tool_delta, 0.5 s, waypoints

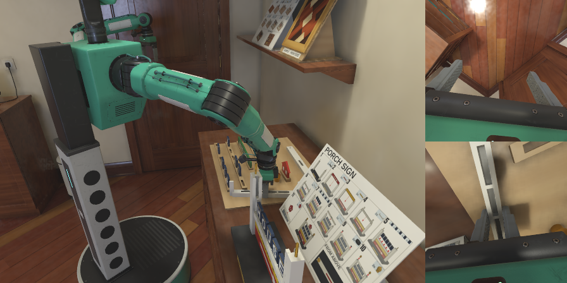R 172 680 900, 0 100 0, 10 0 100, 22. L -377 271 1685, 0 100 0, -67 0 74, 110. Base. Camera 705, -2 44 90, 100 5 0

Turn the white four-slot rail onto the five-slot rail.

R500500486500500500478 L500500500500500500500 B500500500
